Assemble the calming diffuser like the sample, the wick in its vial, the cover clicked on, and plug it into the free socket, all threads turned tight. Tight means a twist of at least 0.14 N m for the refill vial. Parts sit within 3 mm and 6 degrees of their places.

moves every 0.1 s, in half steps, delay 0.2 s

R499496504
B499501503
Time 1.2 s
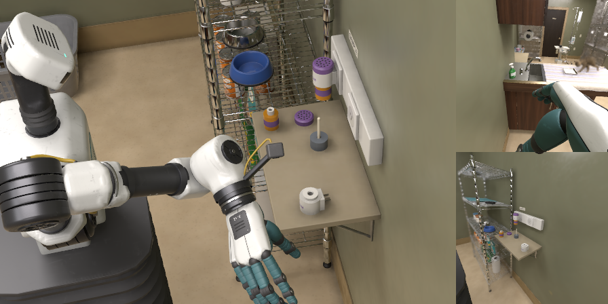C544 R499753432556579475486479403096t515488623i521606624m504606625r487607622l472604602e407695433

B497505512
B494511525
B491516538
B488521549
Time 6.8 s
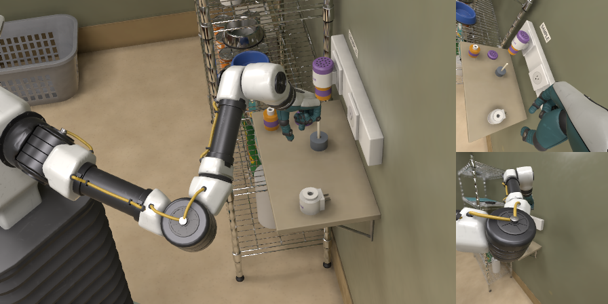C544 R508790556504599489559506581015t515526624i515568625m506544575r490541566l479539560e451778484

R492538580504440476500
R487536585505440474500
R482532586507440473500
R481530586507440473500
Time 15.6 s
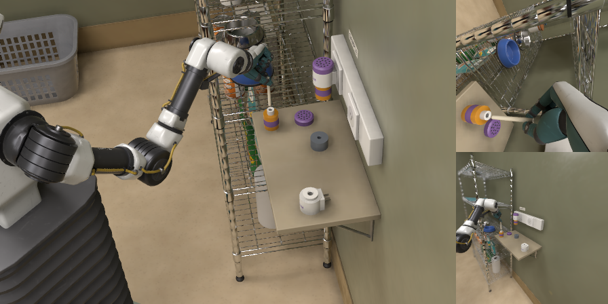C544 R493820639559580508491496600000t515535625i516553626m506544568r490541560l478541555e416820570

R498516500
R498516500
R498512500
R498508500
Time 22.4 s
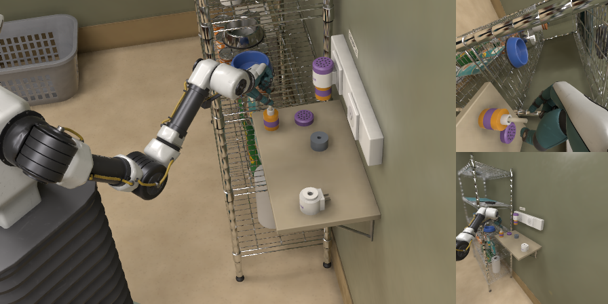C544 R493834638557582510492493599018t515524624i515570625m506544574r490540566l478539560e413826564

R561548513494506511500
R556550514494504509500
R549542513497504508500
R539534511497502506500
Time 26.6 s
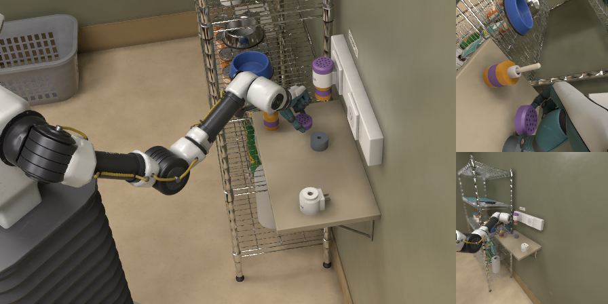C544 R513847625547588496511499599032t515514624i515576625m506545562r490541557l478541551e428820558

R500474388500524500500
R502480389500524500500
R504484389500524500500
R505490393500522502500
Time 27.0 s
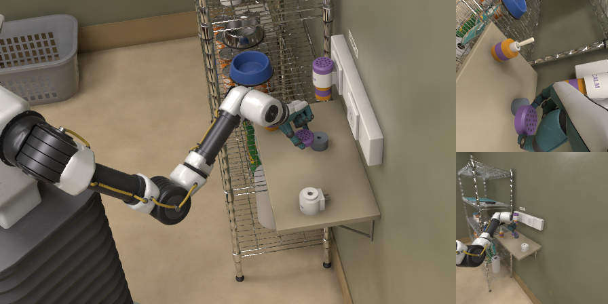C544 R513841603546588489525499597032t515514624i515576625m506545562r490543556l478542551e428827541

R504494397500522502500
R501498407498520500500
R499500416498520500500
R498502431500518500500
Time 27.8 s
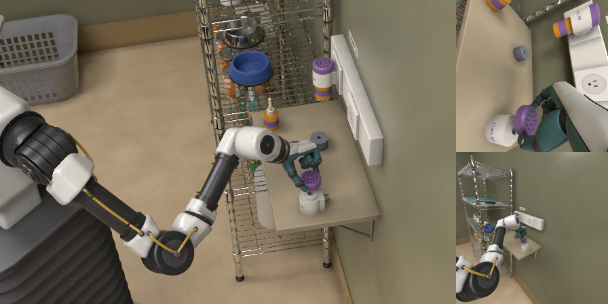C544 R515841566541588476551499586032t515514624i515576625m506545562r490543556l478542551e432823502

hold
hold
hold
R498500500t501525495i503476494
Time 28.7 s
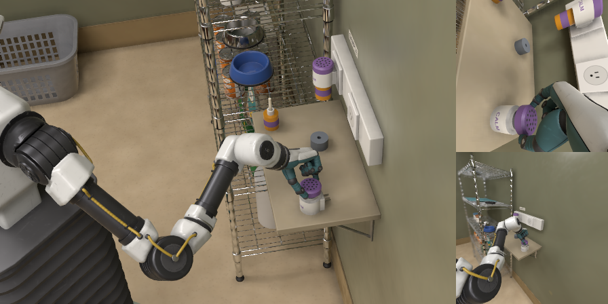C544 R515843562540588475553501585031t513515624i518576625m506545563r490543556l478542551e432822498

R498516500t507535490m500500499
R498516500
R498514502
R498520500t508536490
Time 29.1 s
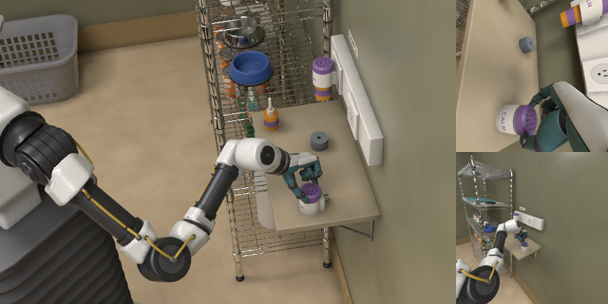C544 R515847562539588475553501585030t512515624i519576626m506545563r490543556l478542551e431823498

R500520500
R500522500
Rt509536490i501466489
hold
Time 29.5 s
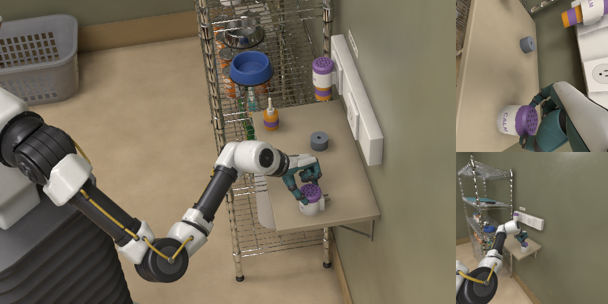C544 R514848562541588475553499585031t512514624i518576625m506545562r490543556l478542551e430824498

Rt505536491i503466489
hold
hold
R500510498t505534492i505469491
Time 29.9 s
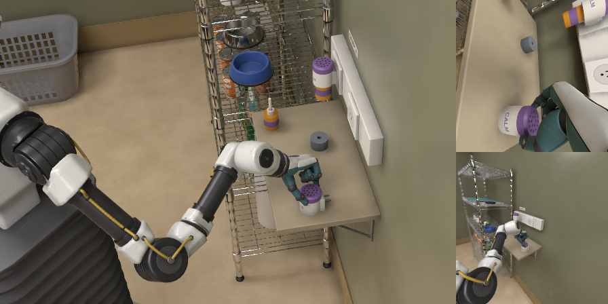C544 R514848563541588475552500585031t512514624i514575625m506545562r490543556l478542551e430824499

R500504498t505531493i505471492
R500492500t505529494i505472493
R497478504t504528494i505473493
R493462517500496502500i504474494
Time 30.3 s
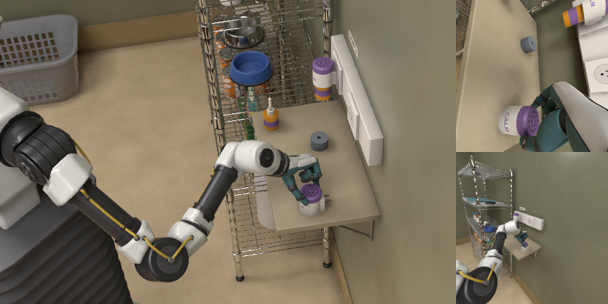C544 R514848563540588475553500585031t511514624i514575625m506545562r490543556l478542551e430824499

R485448536500490500500t502527495
R477444559500482500500t502526495i502475494
R472442576500478500500
R472440586500476500500
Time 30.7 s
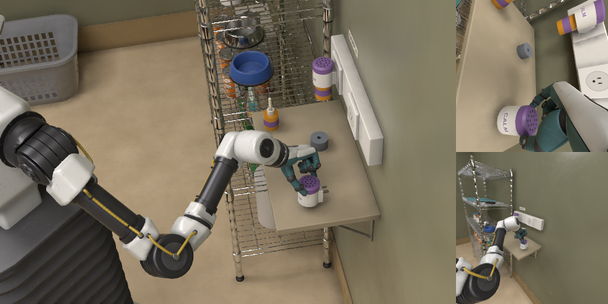C544 R513841567540589476549501587031t512514624i517576626m506545562r490543556l478542551e432823501

R472442590500476500500
R471444594500474500500
R471446594500474500500
R471448594500474500500
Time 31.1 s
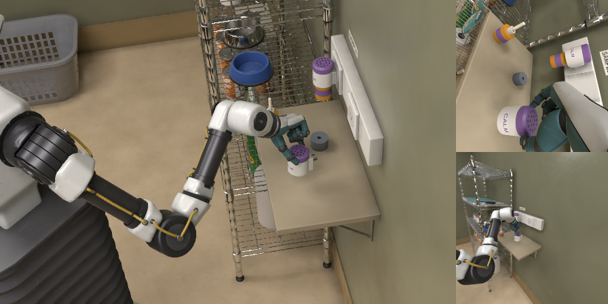C544 R508831584543589483534501594031t511514624i517576626m506545562r490543556l478542551e432827519

R471452596500476500500
R470458600500474500500t503525496
R470464600500474498500
R468472598500474498500
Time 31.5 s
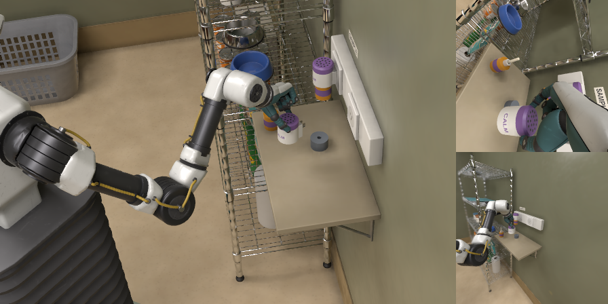C544 R503822604545589491517501599031t511514624i517576626m506545562r490543556l478542551e431825541

R469482594500474500500i501476494
R472490586502476500500
R476496577502478500500
R478500563500482500500
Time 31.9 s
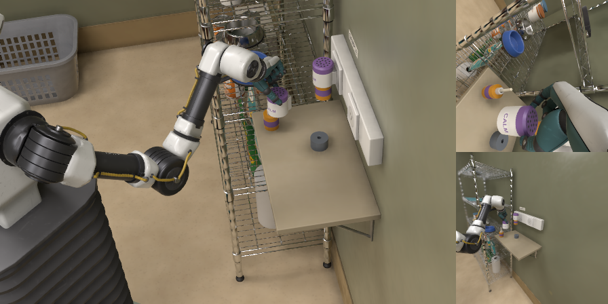C544 R497817624546589499499502600032t511514624i516575625m506545562r490543556l478542551e427819560

R483504550500484500500
R486504534
R492502521502494498500
R494498509
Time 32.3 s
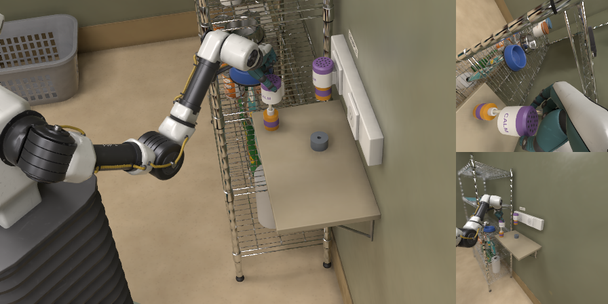C544 R493819636546589505487502599032t511513624i515575625m506545562r490543556l478542551e424815569

hold
R496496499
hold
hold
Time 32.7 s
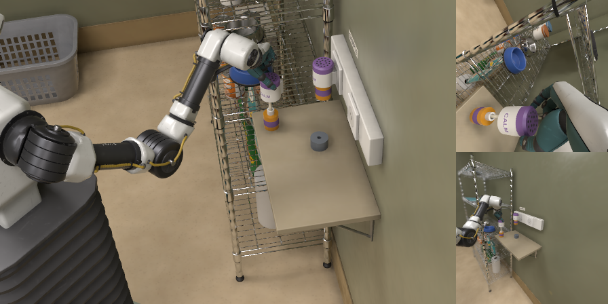C544 R493819638546588506485501599032t511513624i515575625m506545562r490543556l478542551e424815570

R494498501
R494502501502500500500t502526495i503476494
R494508501504500501500
R494512499
R494516499
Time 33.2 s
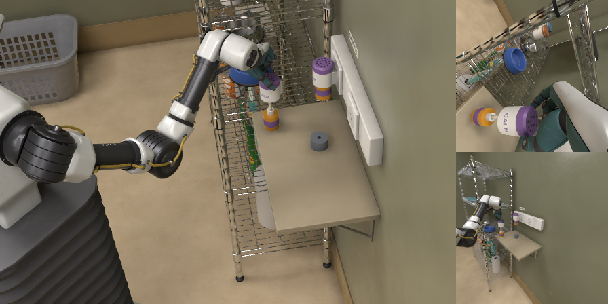C544 R493819638546588507485500599032t511513624i515575625m506545562r490543556l478542551e423815570

R496520499
R496526499
R498530500
R496532499
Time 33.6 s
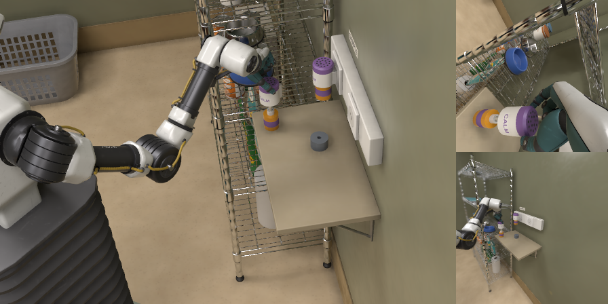C544 R492823638546589508485499599032t510514624i516575625m506545562r490543556l478542551e422817568

R496528499
R496522499
R498516500
R498510500
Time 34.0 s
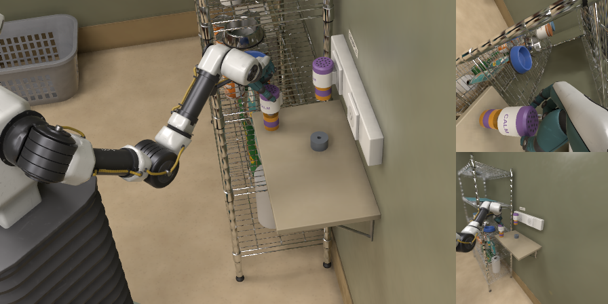C544 R492830638546589508485499599032t510514624i516575625m506545562r490543556l478542551e421820566

R498506500
hold
hold
R496502499504500499500
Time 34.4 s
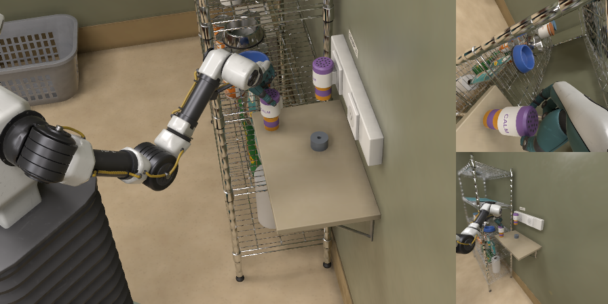C544 R492833638546589508485499599032t510514624i516575625m506545562r490543556l478542551e420821566

R496508497507502497500
R496508499506512499500
R496506501502528500500
R497506506500552502500t506525496
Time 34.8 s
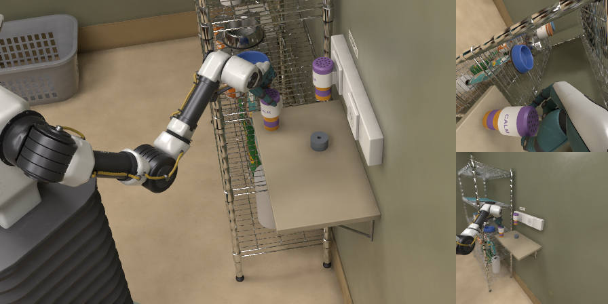C544 R492834638547588510485496599031t509514624i516575625m506545562r490543556l478542551e420822565

R501506508498574500500
R501506508498586500500
R501506508498586500500
R501506504500570500500t508525496
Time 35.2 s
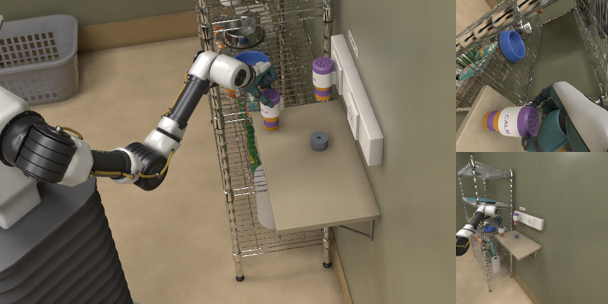C544 R492834638548588496517495598031t508514624i516575625m506545562r490543556l478542551e413823570

R500504502500548500500
R498496500498524500500
R498488500498510500500
R498488500
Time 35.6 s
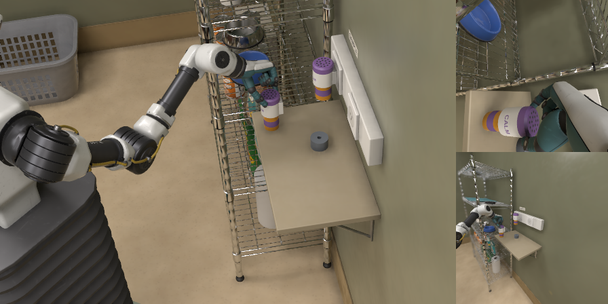C544 R493834639541588475560495580031t508514624i516575625m506545562r490543556l478542551e408818578

hold
hold
Rt502526495
hold
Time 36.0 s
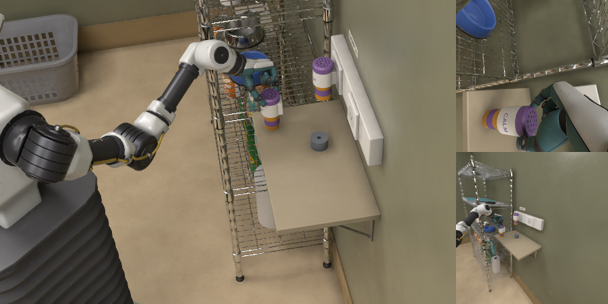C544 R493833639539588473563496577032t512513624i516575625m506545562r490543556l478542551e408817579

hold
hold
hold
R496494499
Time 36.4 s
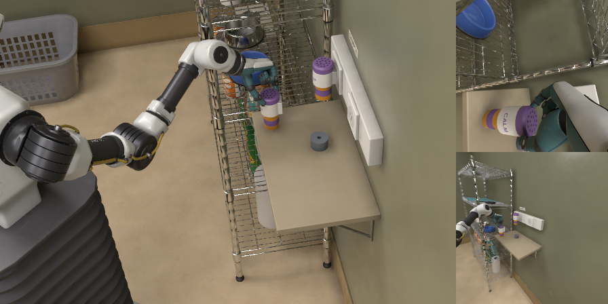C544 R493833639540588473563495577032t512513624i516575625m506545562r490543556l478542551e407817579

hold
hold
R499492494498494502500
R501488484495486503500t501526495
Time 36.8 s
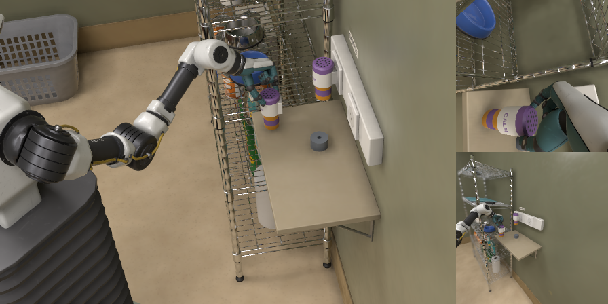C544 R493833639540588473563495577032t512513624i516575625m506545562r490543556l478542551e407817579

R502486464496470501500
R503486448500452500500
R506486432500436500500
R508484424500426500500
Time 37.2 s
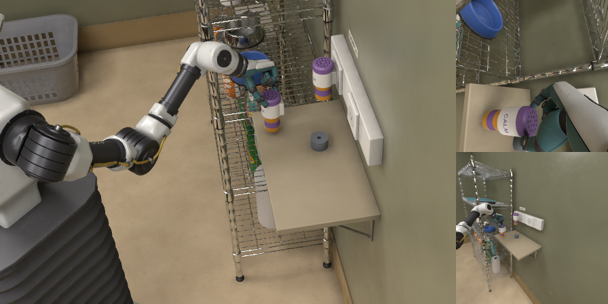C544 R494832634542588476552498585032t510514624i516575625m506545562r490543556l478542551e409818577

R509486426500422500500
R510490431500422500500
R510492435500422500500
R510496435500420502500
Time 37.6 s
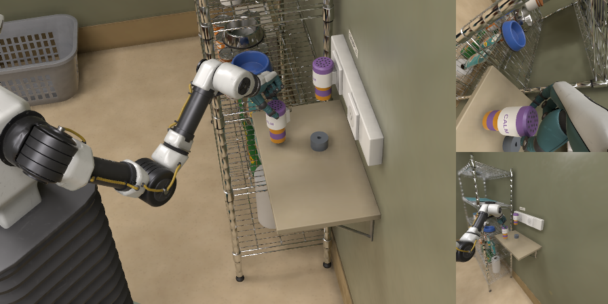C544 R496830621549587500505498600032t510514624i516575625m506545562r490543556l478542551e419827558

R512498433500418502500
R517502430500416502500
R519504430500412502500t504526495
R518502434502418502500
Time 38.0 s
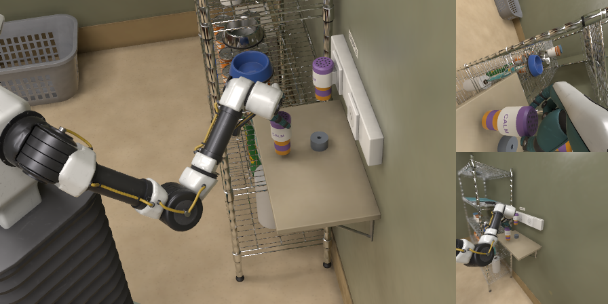C544 R499830609542587524452499588032t510514624i516575625m506545562r490543556l478542551e436822534

R517502442502428502500
R511502459500448502500
R507500475500466500500
R500506490500484500500
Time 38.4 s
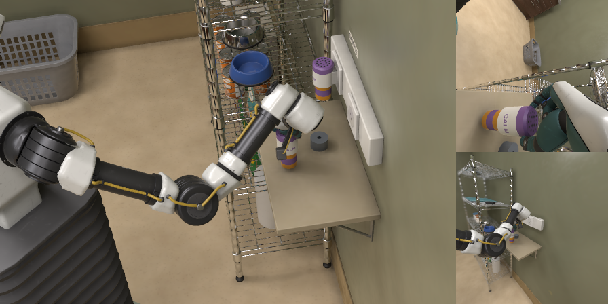C544 R502832598523587543414498551032t510514624i516575625m506545562r490543556l478542551e447810528

R497512493500496500500
R494512499498514500500
R496504501498532500500
R494504501498558500500t506525496
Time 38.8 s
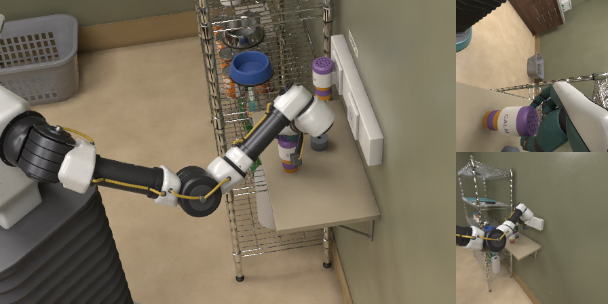C544 R503834596519587545409498542032t509514624i516575625m506545562r490543556l478542551e449807531

R493504505500582500500
R490502508500598500500
R492502511500600500500
R494502511500598500500
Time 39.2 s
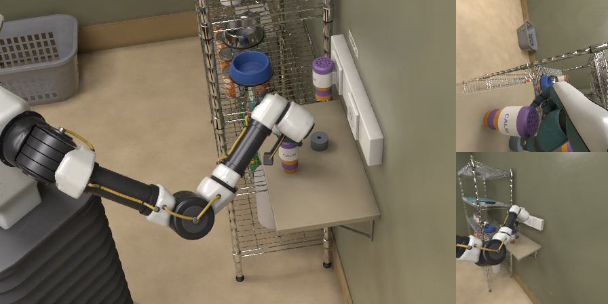C544 R503834596536588532435498576032t510514624i515575625m506545562r490543556l478542551e445813520

R496502511502594500500
R498502510502590500500
R501502508500590498500
R501504508498590498500
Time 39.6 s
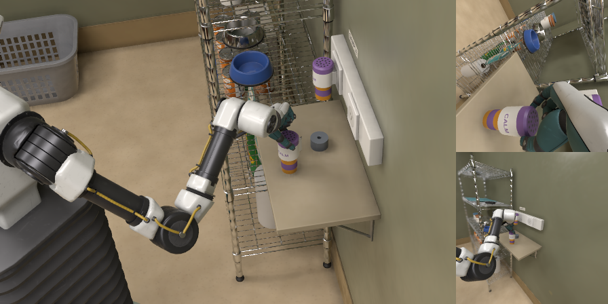C544 R502834597547588505494497600032t510513624i516575625m506545562r490543556l478542551e434825520

R503504509498594500500
R503504507498596500500
R505504505498600500500
R506504503498604500500
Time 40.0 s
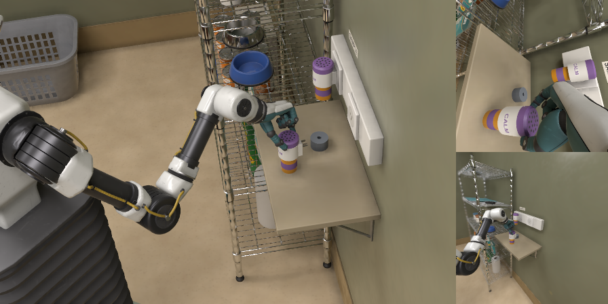C544 R503834597542588477552497585032t510513624i516575625m506545562r490543556l478542551e422832541

R508504503498606500500
R506504501498606500500
R506504499498598500500
R505502497498590500500
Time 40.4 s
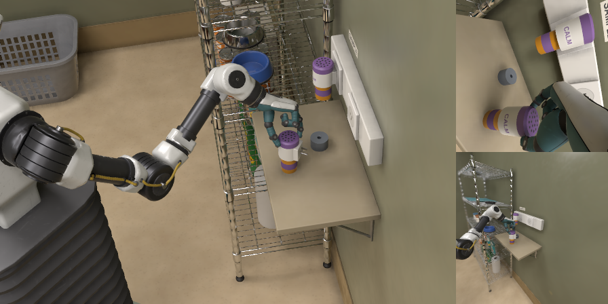C544 R504834597517588455595498532032t510513624i516575625m506545562r490543556l478542551e418825562

R505502497500580498500
R501502496500566498500
R501502496500548500500
R499494496500528500500
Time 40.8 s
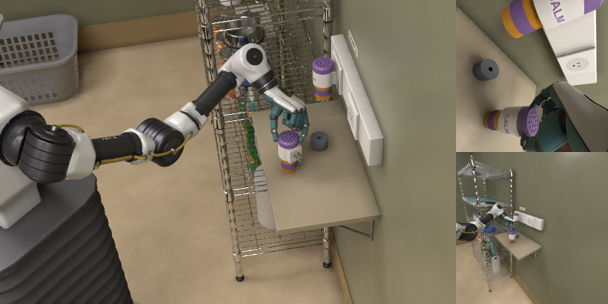C544 R504834597489588453597498474032t509513624i516575625m506545562r490543556l478542551e425809574

R496486497500508500500
R494484499500488500500
R494486501500468498500
R491492503500448498500
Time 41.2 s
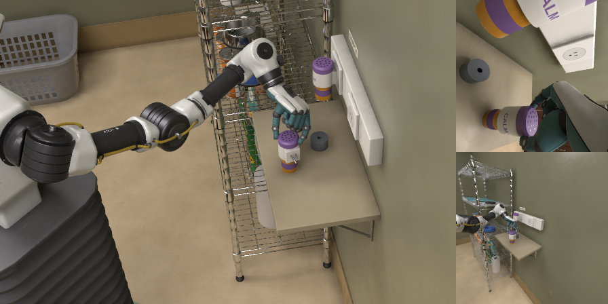C544 R504833597482588455591498460032t511513624i516575625m506545562r490543556l478542551e429800577

R489494502500434498500
R489494502500422500500
R488496500500408500500
R488496498500400500500t502526495
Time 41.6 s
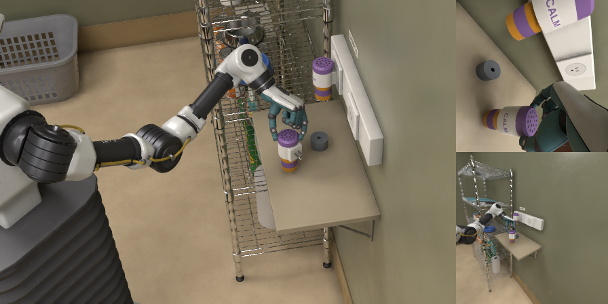C544 R504833597500588452600498495032t512513624i516575625m506545562r490543556l478542551e424812572

R489494496500396498500
R489492496500398498500
R489492494500402498500
R491494494500404500500
